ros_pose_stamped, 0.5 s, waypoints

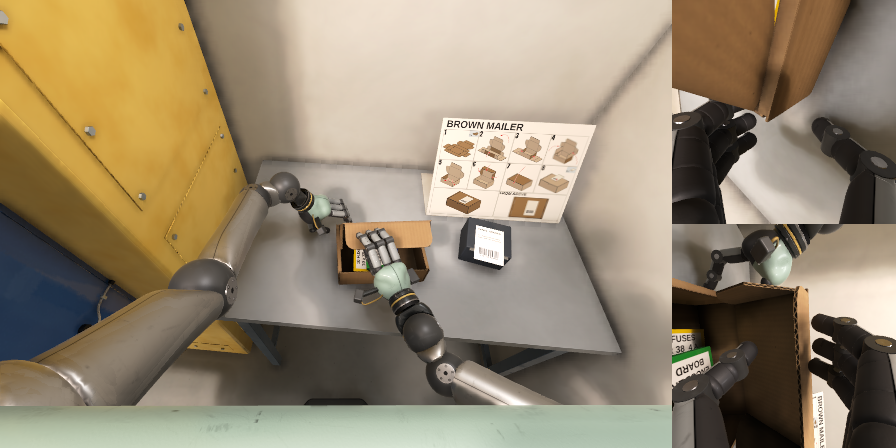R 511 -80 1022, 92 39 -6, 6 1 100, 51, tips 0 -34 145, 23 33 147, 0 34 144, -23 30 144. L 659 1 897, 13 -53 -84, -22 81 -55, 52, tips 0 36 145, 23 -35 146, 0 -34 146, -23 -34 147. Base. Head 0 54. Camera 128 -1 1643, 58 0 -81, 0 -100 0
right_pose: {position: {x: 0.5108, y: -0.0803, z: 1.0219}, orientation: {x: 0.407, y: 0.603, z: 0.574, w: 0.375}}
right_gripper: {position: 0.0509}
right_thumb: {thumb_x: 0.0000, thumb_y: -0.0345, thumb_z: 0.1446}
right_index: {index_x: 0.0230, index_y: 0.0334, index_z: 0.1468}
right_middle: {middle_x: 0.0000, middle_y: 0.0341, middle_z: 0.1445}
right_ring: {ring_x: -0.0230, ring_y: 0.0302, ring_z: 0.1441}
left_pose: {position: {x: 0.6591, y: 0.0007, z: 0.8974}, orientation: {x: -0.124, y: 0.951, z: -0.283, w: 0.033}}
left_gripper: {position: 0.0520}
left_thumb: {thumb_x: 0.0000, thumb_y: 0.0358, thumb_z: 0.1446}
left_index: {index_x: 0.0230, index_y: -0.0348, index_z: 0.1464}
left_middle: {middle_x: 0.0000, middle_y: -0.0339, middle_z: 0.1465}
left_ring: {ring_x: -0.0230, ring_y: -0.0339, ring_z: 0.1465}
base: {forward: 0.0000, left: 0.0000, turn_left: 0.000}
head: {pan: -0.002, tilt: 0.949}

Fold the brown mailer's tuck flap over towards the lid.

right_pose: {position: {x: 0.4946, y: -0.0784, z: 1.0779}, orientation: {x: 0.480, y: 0.642, z: 0.521, w: 0.293}}
right_gripper: {position: 0.0529}
right_thumb: {thumb_x: 0.0000, thumb_y: -0.0362, thumb_z: 0.1449}
right_index: {index_x: 0.0230, index_y: 0.0350, index_z: 0.1469}
right_middle: {middle_x: 0.0000, middle_y: 0.0349, middle_z: 0.1465}
right_ring: {ring_x: -0.0230, ring_y: 0.0340, ring_z: 0.1464}
left_pose: {position: {x: 0.6583, y: 0.0002, z: 0.8974}, orientation: {x: -0.122, y: 0.951, z: -0.283, w: 0.034}}
left_gripper: {position: 0.0525}
left_index: {index_x: 0.0230, index_y: -0.0352, index_z: 0.1464}
left_middle: {middle_x: 0.0000, middle_y: -0.0340, middle_z: 0.1465}
left_ring: {ring_x: -0.0230, ring_y: -0.0340, ring_z: 0.1465}
base: {forward: -0.0001, left: 0.0001, turn_left: 0.000}
head: {pan: -0.004, tilt: 0.950}
